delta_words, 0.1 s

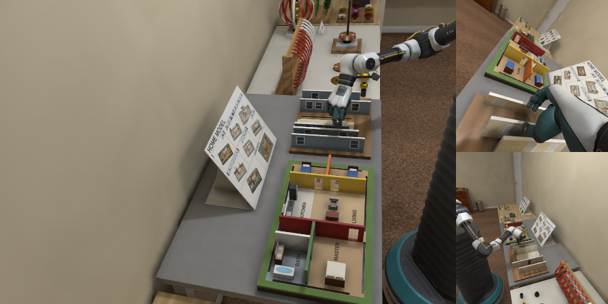R 335 947 1313, -4 100 -5, -56 -6 -82, 30, tips 15 24 124, 23 69 125, 6 69 125, -9 40 66, -21 39 60. Base. Camera 1078, -7 62 78, 99 12 0

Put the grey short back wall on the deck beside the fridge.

R right 33 down 4 away 31 tipaway 1 ccw 10 tipright 1 close 1m500500500r500500500l500500500 B500500500
